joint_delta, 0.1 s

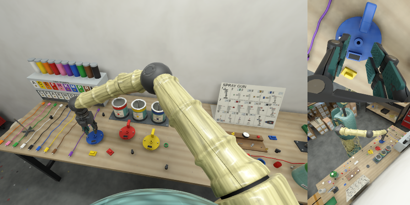R joints 97 -20 57 68 -68 -61 72, 648 401 94, -1 0 -100, 14 -99 0, 40. Torso joints 764. Base. Camera 133 -1 818, 73 0 -68, -1 -100 0

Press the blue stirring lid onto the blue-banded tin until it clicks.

R501500500501500501500500 B500500500
